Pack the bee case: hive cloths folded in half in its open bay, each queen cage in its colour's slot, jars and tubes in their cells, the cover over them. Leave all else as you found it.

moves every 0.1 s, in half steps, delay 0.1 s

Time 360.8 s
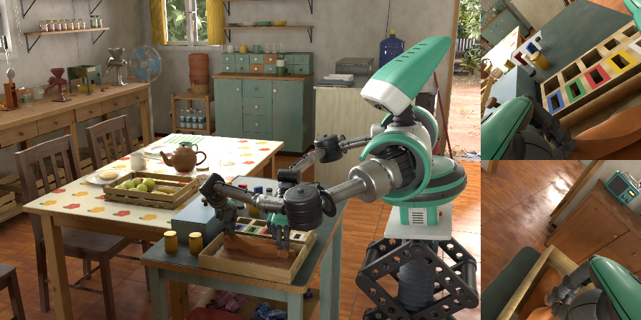C517 R532683609500600501465500406000t514544624i525552626m505557624r490543556l478542551e581631705 L486678627500600500472500404000t514460622i524456623m505448624r490457556l478458551e539626550

R493502481 L490512480500504500500
R495502480 L491512482500504500500
R496502482 L493514481500504500500e498496501
R497502484 L493514481
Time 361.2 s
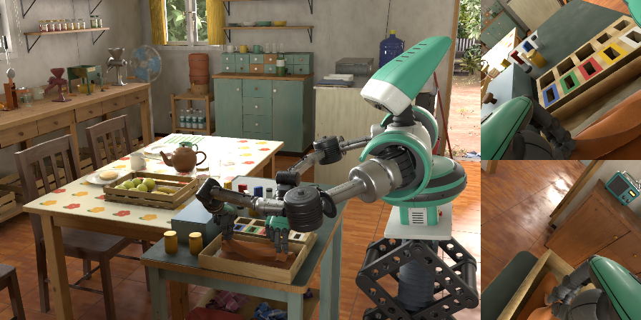C517 R530684605500600501465501406000t514544624i525552626m505557624r490543556l478542551e579631701 L485681623500600500469500405000t514460622i524456623m505448624r490457556l478458551e539626550

R495504485 L493514481500502500500
R496508487 L494518483500504500500
R497512488 L493520486500506500500
R499514494 L496520491500506500500
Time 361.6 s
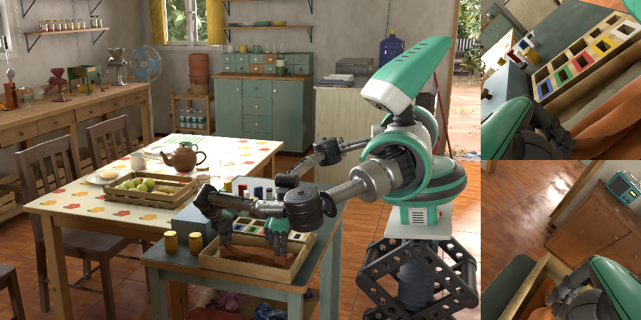C517 R529685602500600501465501406000t514544624i525552626m505557624r490543556l478542551e579632697 L483685619500600500467500406000t514460622i524456623m505448624r490457556l478458551e539627551

R500516500 L499518498
R503516505 L503518505
R504516509 L505516511
R503514512 L506516513
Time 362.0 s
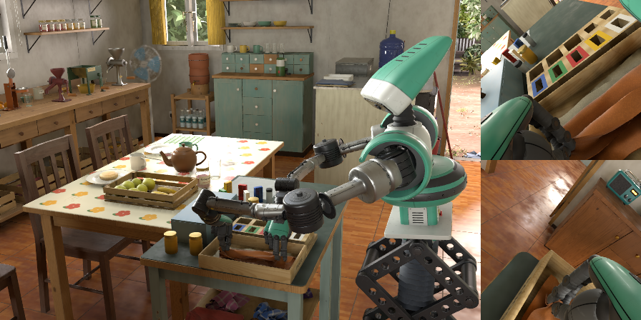C517 R530689603500600500465500406000t514544624i525552626m505557624r490543556l478542551e580633698 L483689620500600500465500406000t514460622i524456623m505448624r490457556l478458551e539628552

R503512512 L505514511
R503508507 L503510507
hold
R500500500
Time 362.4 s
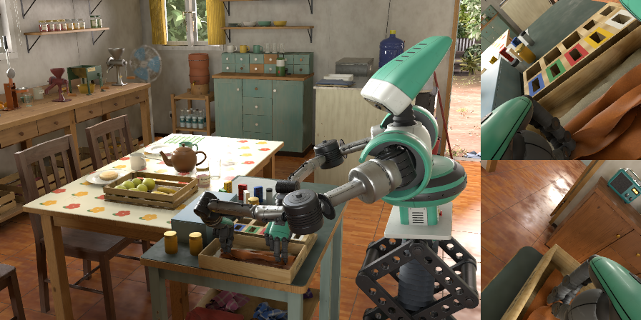C517 R530690605500600500465500406000t514544624i525552626m505557624r490543556l478542551e580634699 L484691622500600500465500406000t514460622i524456623m505448624r490457556l478458551e539629553

L499498498
hold
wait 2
L497498499
hold
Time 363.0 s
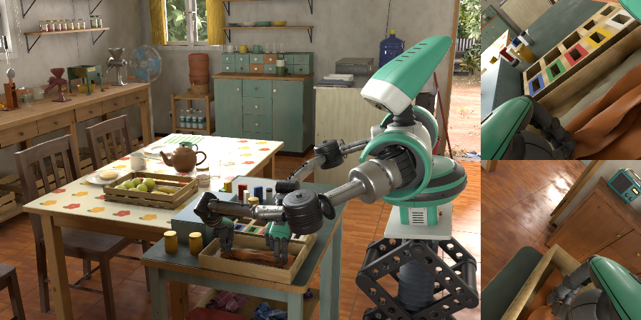C517 R530690605500600500465500406000t514544624i525552626m505557624r490543556l478542551e580634699 L484690621500600500466500406000t514460622i524456623m505448624r490457556l478458551e539629553

L500500500500502500500
hold
L500500500
hold
R500494500 L500496500
